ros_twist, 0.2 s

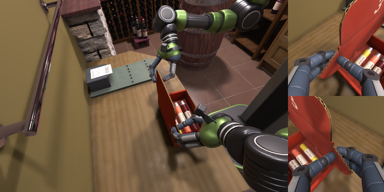R 632 -118 989, 61 46 -64, 68 -72 13, 3, tips 0 -9 142, 12 8 143, -12 14 145. L 644 102 989, 56 -52 -64, -75 -65 -14, 5, tips 0 10 143, 12 -9 144, -12 -15 145. Base. Camera 750 266 1410, -8 -61 -78, -95 28 -12

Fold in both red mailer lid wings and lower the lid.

right_twist: {linear: {x: -0.014, y: 0.004, z: 0.000}, angular: {x: 0.10, y: 0.38, z: -0.83}}
right_gripper: {position: 0.000}
right_thumb: {thumb_x: 0.000, thumb_y: -0.021, thumb_z: 0.010}
right_index: {index_x: 0.000, index_y: 0.013, index_z: 0.006}
right_middle: {middle_x: 0.000, middle_y: 0.012, middle_z: 0.008}
left_twist: {linear: {x: -0.015, y: 0.001, z: 0.000}, angular: {x: -0.09, y: 0.40, z: 0.83}}
left_gripper: {position: 0.006}
left_thumb: {thumb_x: 0.000, thumb_y: 0.019, thumb_z: 0.008}
left_index: {index_x: 0.000, index_y: -0.005, index_z: 0.002}
left_middle: {middle_x: 0.000, middle_y: -0.012, middle_z: 0.009}
cmd_vel: {linear: {x: 0.000, y: 0.000}, angular: {z: 0.00}}
